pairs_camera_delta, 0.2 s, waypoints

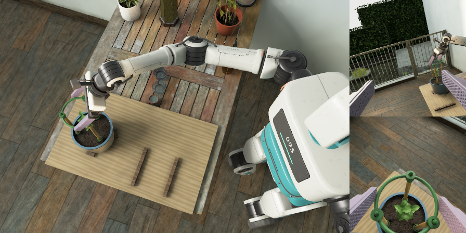R -340 -19 1053, -61 41 68, -21 -91 36, 117. L 251 358 629, -90 -36 26, 44 -79 43, 128. Base. Camera 1285, 0 -37 -93

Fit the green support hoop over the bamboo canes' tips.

R: position x=+0 y=+0 z=+0 rotation rx=+0.0 ry=+0.3 rz=-0.1 grip=+11 | L: position x=+0 y=+0 z=+0 | base forward=+0 left=+0 turn_left=+0.0
